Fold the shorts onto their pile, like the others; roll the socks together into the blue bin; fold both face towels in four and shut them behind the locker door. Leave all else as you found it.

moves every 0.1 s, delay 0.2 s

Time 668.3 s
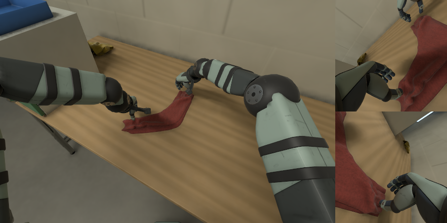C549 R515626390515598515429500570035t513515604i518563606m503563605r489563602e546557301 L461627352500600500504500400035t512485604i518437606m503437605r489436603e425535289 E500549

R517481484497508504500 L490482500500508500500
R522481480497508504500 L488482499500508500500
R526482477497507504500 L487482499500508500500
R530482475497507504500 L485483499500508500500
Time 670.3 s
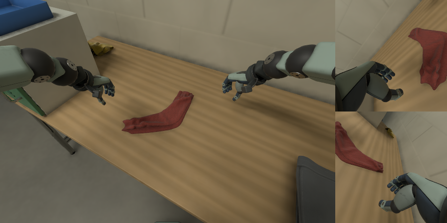C549 R555603357500600500457500590036t513515604i518563606m503563605r489564602e583526272 L440606352500600500467500406036t512485604i518437606m503436605r489436603e402530271 E500549

R500475499e499479501 L500474499e502478500
R500473499e498479501 L500473499e502478500
R500477499e498480502 L500478499e501480501
R500480499e499481502 L500480499e501480502
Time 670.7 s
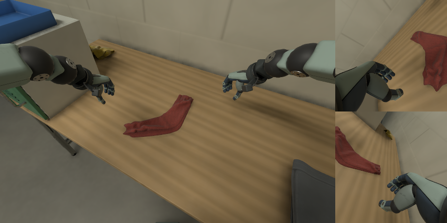C549 R555602357500600500457500590036t513515604i518563606m503563605r489564602e583527271 L440604353500600500467500406036t512485604i518437606m503436605r489436603e401531271 E500549

R500481499e499481503 L500480499e501480502
R500479499e499481502 L500479499e501480501
R500479498e499481502 L500480498e501481502
R500484498e500483504 L500484498e500483503
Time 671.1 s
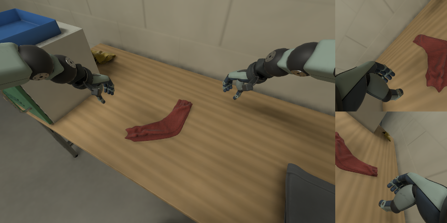C549 R555602357500600500457500590036t513515604i518563606m503563605r489564602e583526271 L440604353500600500467500406036t512485604i518437606m503436605r489436603e402530270 E500549

R500492499e500489505 L500492499e500489504
hold
hold
hold
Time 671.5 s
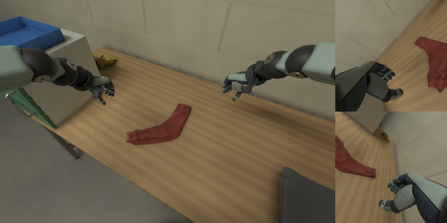C549 R555604357500600500457500590036t513515604i518563606m503563605r489564602e583527272 L440606353500600500467500406036t512485604i518437606m503436605r489436603e401531271 E500549

hold
hold
B500502495
B501505485
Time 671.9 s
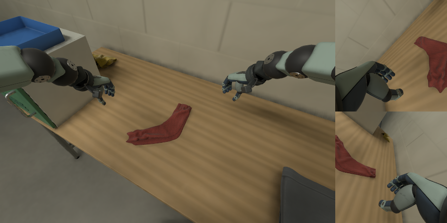C549 R555604357500600500457500590036t513515604i518563606m503563605r489564602e583526272 L440606353500600500467500406036t512485604i518437606m503436605r489436603e401531271 E500549

L500499499 B502510472
B503514460
B504518450
B504521441
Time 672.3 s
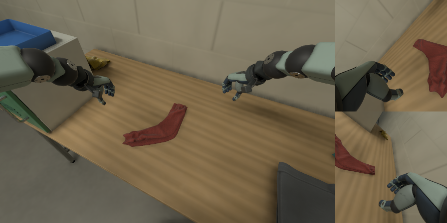C549 R555604357500600500457500590036t513515604i518563606m503563605r489564602e582526273 L440606353500600500467500406036t512485604i518437606m503436605r489436603e401531270 E500549

B505524434
B506526428
B506526425
B506526424
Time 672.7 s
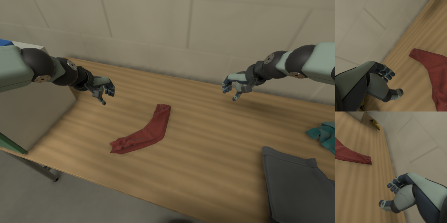C549 R555603357500600500457500590036t513515604i518563606m503563605r489564602e583526274 L440606353500600500467500406036t512485604i518437606m503436605r489436603e401531269 E500549

B506526425
B506526428
B505524434
B504521441
